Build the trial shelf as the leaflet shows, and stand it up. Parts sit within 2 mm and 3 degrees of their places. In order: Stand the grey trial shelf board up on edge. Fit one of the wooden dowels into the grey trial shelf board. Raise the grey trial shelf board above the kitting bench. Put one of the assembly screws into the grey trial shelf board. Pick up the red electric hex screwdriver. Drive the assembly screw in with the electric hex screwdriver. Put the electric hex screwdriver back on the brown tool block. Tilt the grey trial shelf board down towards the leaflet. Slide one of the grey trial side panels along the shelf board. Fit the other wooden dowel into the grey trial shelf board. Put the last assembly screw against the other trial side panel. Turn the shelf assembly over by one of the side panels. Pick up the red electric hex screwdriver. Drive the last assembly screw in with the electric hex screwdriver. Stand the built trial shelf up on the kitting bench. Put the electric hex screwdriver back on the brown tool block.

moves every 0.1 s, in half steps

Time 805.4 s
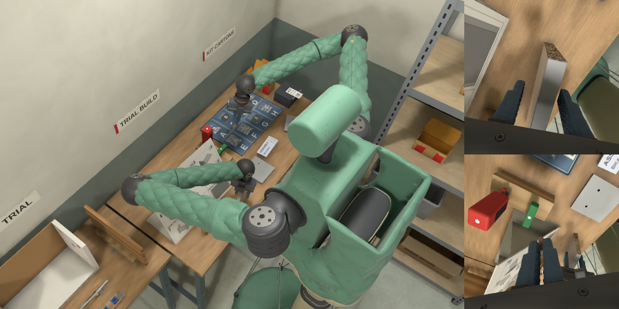C555 R514877561482596478598519500006e640782601 L524929496500600499593500464045e421829440

L500428498e487456507
L502432496502502498500e486456503
L499452486501506486500
L497472472501510470500
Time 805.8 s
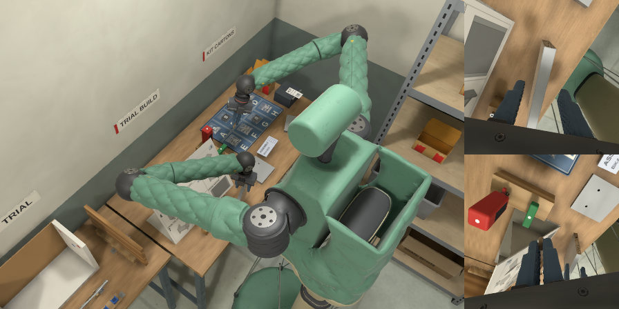C555 R514876561482596478598519500006e639782601 L524915495504600500593496462045e417821437

L497482464505512463500
L495482462507512463500
L497484462509512463500
L497484464511510465503
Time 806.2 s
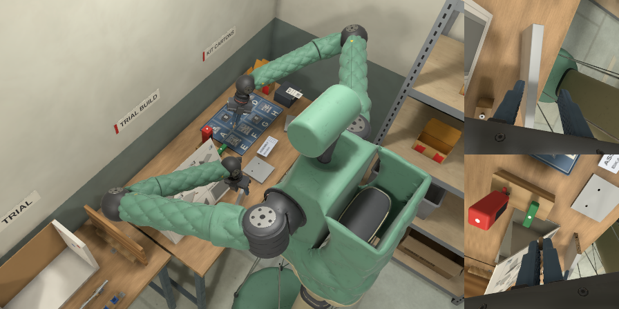C555 R513876560482596478598519500006e640782601 L523912488531595502584474453045e409822417

L497482464515508464500
L497482464517506466504e479506398
L492484461519504466500e482506391
L490486461521502468506e488510389
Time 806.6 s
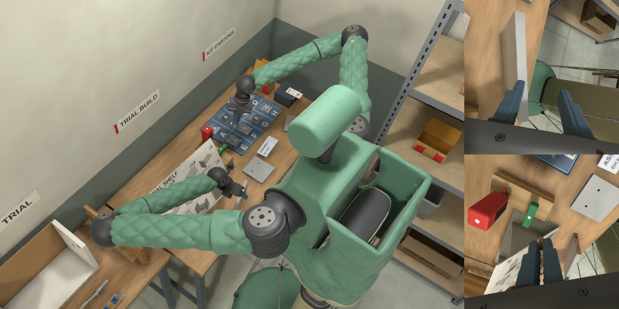C555 R514876561482596478598519500006e640782601 L521908481554583511573460445045e404824393

L490488461525498470500e496514386
L491490463528496473507
L491496465530494475500
L491500467530490477500
